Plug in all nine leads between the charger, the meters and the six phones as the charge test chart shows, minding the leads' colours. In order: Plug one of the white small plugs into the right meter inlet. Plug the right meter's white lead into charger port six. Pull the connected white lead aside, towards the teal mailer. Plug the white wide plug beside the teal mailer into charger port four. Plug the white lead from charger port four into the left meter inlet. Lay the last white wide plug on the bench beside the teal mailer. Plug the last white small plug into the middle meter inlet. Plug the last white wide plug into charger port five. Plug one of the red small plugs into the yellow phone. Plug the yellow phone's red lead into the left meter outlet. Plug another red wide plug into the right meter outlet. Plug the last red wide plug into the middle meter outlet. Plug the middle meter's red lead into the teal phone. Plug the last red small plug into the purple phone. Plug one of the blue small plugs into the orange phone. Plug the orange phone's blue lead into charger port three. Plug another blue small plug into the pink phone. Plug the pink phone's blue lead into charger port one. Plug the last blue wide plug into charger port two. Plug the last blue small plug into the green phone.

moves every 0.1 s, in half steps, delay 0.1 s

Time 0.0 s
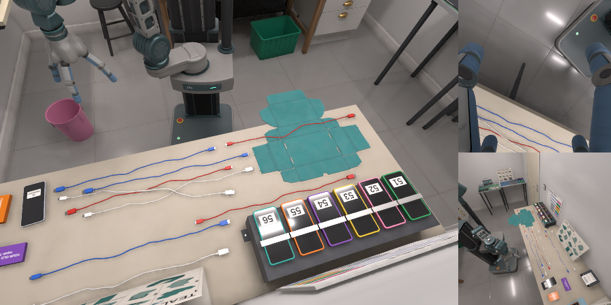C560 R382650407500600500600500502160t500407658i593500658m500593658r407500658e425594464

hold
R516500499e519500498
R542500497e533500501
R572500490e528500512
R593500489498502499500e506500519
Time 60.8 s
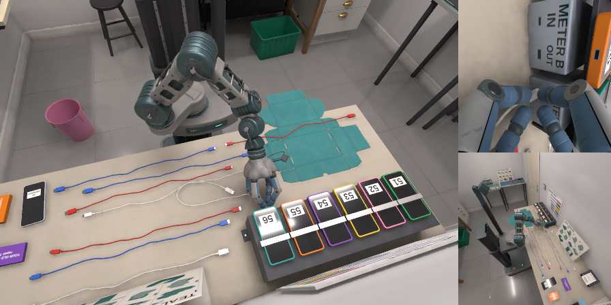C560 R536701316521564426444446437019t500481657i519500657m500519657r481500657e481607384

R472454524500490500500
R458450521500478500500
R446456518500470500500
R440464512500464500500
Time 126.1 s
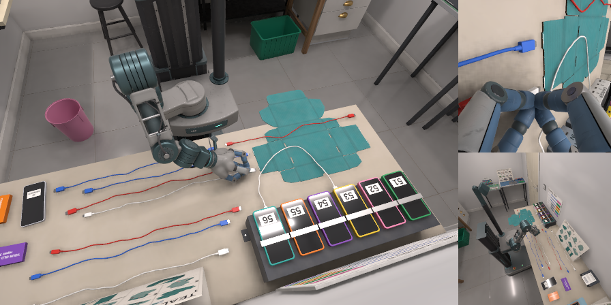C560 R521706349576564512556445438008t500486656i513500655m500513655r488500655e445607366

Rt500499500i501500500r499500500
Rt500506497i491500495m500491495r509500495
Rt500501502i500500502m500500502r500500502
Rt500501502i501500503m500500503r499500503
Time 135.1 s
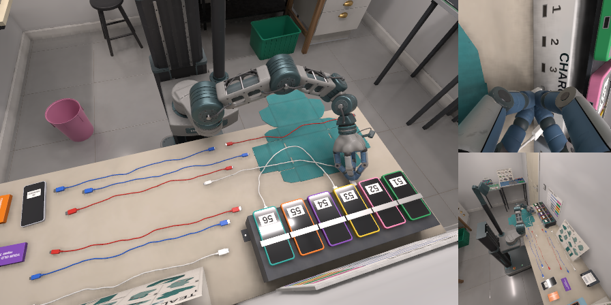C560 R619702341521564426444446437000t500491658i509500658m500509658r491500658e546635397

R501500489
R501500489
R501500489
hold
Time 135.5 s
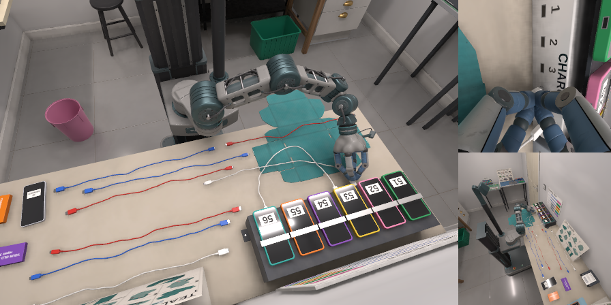C560 R619702341521565427444446437000t500491658i509500658m500509658r491500658e546635397

hold
R504502488
R504502484
R505500482
R505500478
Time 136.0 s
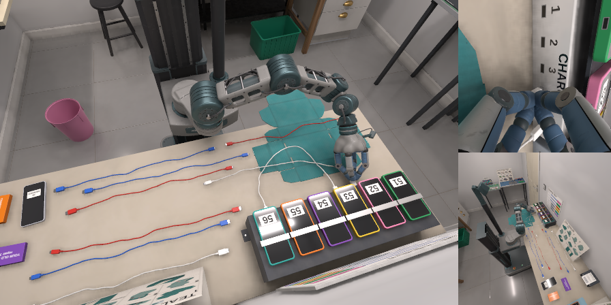C560 R620702341521565427445446437000t500491658i509500658m500509658r490500658e547635397

R505502478
R505502478
R504502475
hold
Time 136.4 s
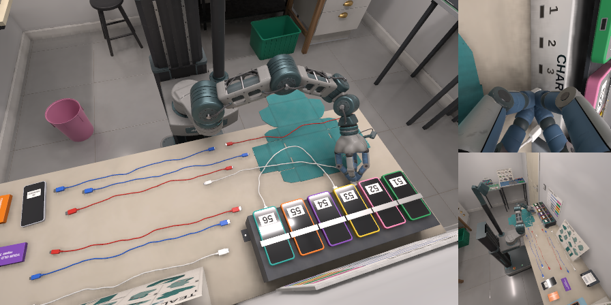C560 R620702339521565427444446437000t500492657i509500658m500509658r490500658e547635396

Rt500528480i459500466m500459465r541500466
Ri460500466
Ri459500465r542500465
R503502486t500529479i458500464m500458463r542500464
R503500490
R500500496t500528479
R501500498t500520486i468500475m500468475r532500475
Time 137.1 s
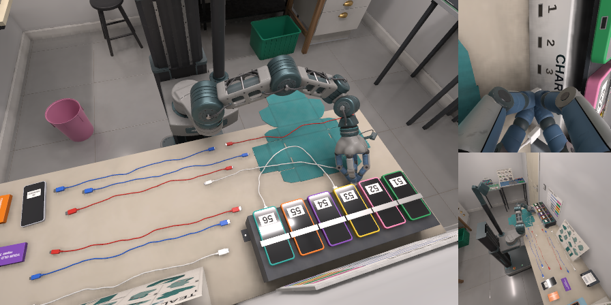C560 R620702339521565427444446437000t500492657i509500658m500509658r490500658e547635396

R500500500t500503495i491500491m500491491r510500491
Rt500491500i508500499m500509499r492500499
R500498500t500490501i510500500m500510500r490500500
R499494506
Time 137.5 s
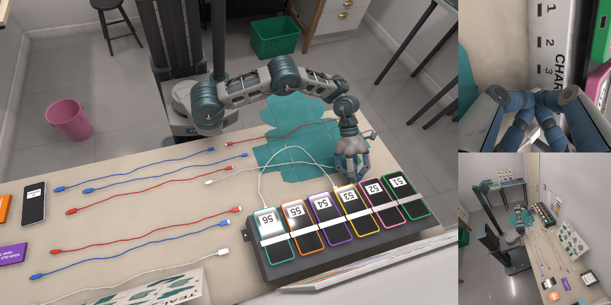C560 R620702339521564426444446437006t500487656i513500657m500513657r487500657e547635396

R498486513e495500506
R493476519m500502500
R481468520
R454464519500504500500
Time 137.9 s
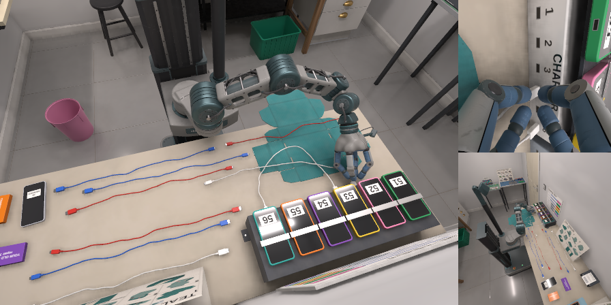C560 R619698342521564426444446437019t500481658i520500658m500519658r480500658e545633398

R429464516499508502500
R409466512500518500500
R396472510500526500500
R390478509501532503500
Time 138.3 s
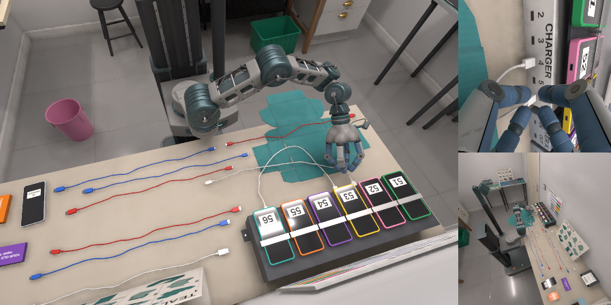C560 R604691345515564425439446442019t500481658i520500658m500519658r480500658e534625399

R389480507501536503500
R390484505502538501500
R391488503500540500500
R390492500499542502500
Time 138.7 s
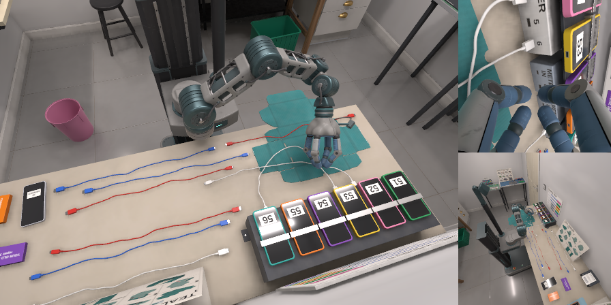C560 R580687347497564424427447458019t500481658i520500658m500519658r480500658e526620399

R394494500501542503500
R394496500501542503500
R394496500499542502500
R397498500499542502500
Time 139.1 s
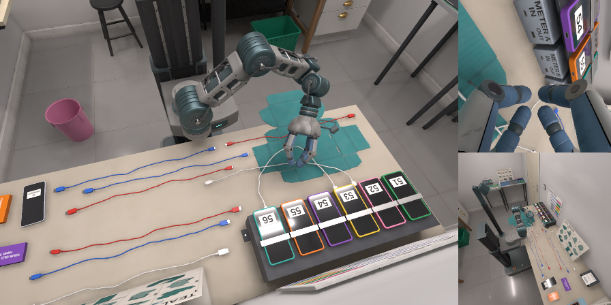C560 R558686347475564428418446480019t500481658i520500658m500519658r480500658e522615398

R395500499502542501500
R392502497502542501500
R392504497500542500500
R391506499499542502500
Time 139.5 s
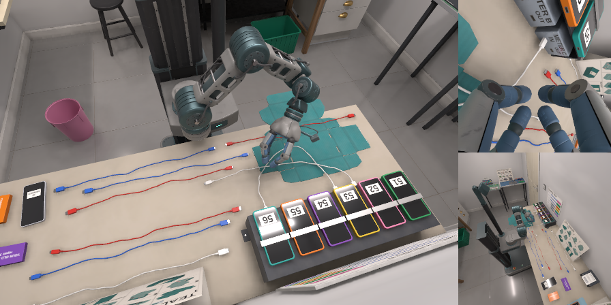C560 R535686347456564437416446504019t500481658i520500658m500519658r480500658e515611394

R387508497501540503500
R387510497502538501500
R387514497502534501500e445448468
R389518498502530501500e441444470
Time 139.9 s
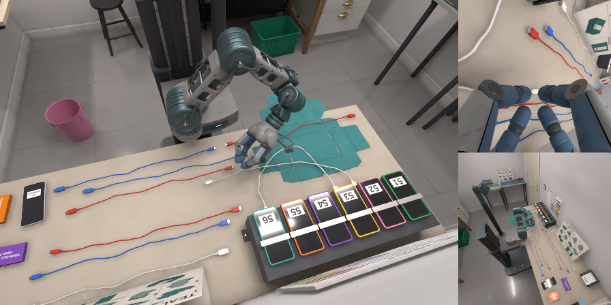C560 R512688347441564451420446527019t500481658i520500658m500519658r480500658e504606388

R398522502502524501500
R414520501501516498500
R439520501
R470514501
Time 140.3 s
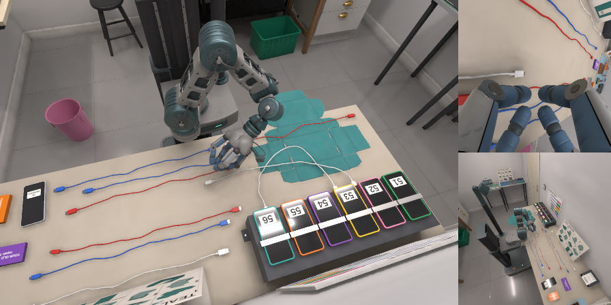C560 R492692347434564460425446538019t500481658i520500658m500519658r480500658e493602385

hold
hold
hold
R503510490500508500500t500503498i496500498m500496498r504500498
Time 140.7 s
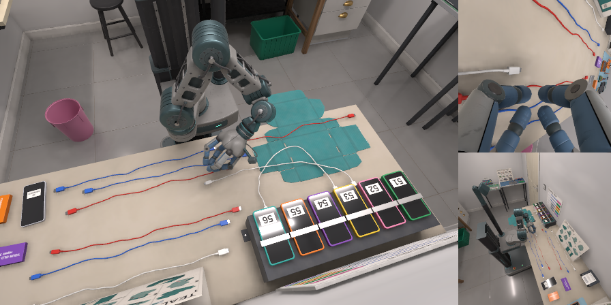C560 R490693347434564461425446538019t500481658i520500658m500519658r480500658e492602385

R506522479500518500500t500508496i488500494m500488494r512500494
R509534469500524500500t500504499i495500498m500495498r505500498
R510538467500526500500t500508497i487500494m500488494r513500494
R505540471500522500500t500512493i481500488m500481488r519500488
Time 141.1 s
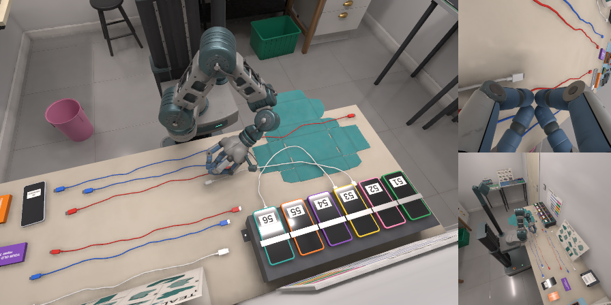C560 R491698343430564470430446547007t500486655i513500655m500512654r487500654e500607379

R502538479500516500500t500496502i505500503m500505503r495500503
R497530487t500497502i503500502m500503502r497500502
R496520494r497500502
R498510499t500498501i503500502m500503502r497500502
